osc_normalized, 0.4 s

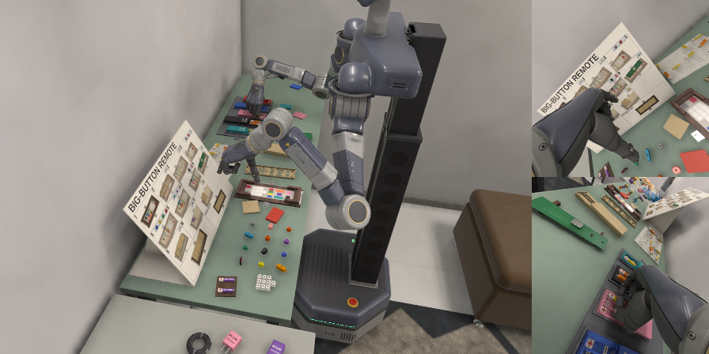R 462 -327 20, 0 -1 -100, 0 100 -1, 0, tips 18 39 105, 19 53 108, 6 44 67, -10 41 60, -22 41 53. L 390 327 203, 1 0 -100, -99 10 -1, 72, tips 15 12 123, 15 -106 124, 6 -44 74, -10 -40 66, -22 -39 60. Base. Camera 164 1177 915, 13 -76 -63, -98 -19 3

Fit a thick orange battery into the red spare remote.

[0.064, 0.225, 0.175, 0.000, -0.001, -0.275, 0.88, 0.001, -0.023, 0.000, -0.006, 0.027, -0.003, 0.002, 0.000, 0.001, 0.001, 0.001, 0.003, 0.000, -0.003, 0.016, -0.005, 0.004, 0.001, 0.000, 0.000, 0.000, -0.50, 0.000, 0.000, 0.000, 0.000, 0.000, 0.000, 0.000, 0.000, 0.000, 0.000, 0.000, 0.000, 0.000, 0.000, 0.000, 0.000, 0.000, 0.000]
